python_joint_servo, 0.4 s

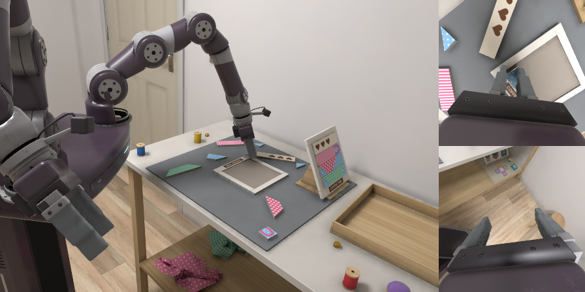R joints 66 -16 15 143 75 36 23, 286 -382 1096, 67 -12 -73, 31 -85 42, 94. L joints 31 53 3 98 42 12 116, 497 417 853, 32 3 -95, 12 -99 1, 24. Torso joints 716. Base. Camera 486 -745 1432, -9 90 -44, 99 12 5
right.servo_j([1.147, -0.279, 0.264, 2.490, 1.310, 0.621, 0.396])
right.gripper.move(0.094)
left.servo_j([0.543, 0.927, 0.053, 1.711, 0.725, 0.206, 2.025])
left.gripper.move(0.024)
torso.move(0.716)
base.move(0.000, 0.000, 0.000)

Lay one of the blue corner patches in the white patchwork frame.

left.servo_j([0.543, 0.940, 0.120, 1.652, 0.875, 0.185, 1.875])
left.gripper.move(0.018)
base.move(0.000, 0.000, -0.001)
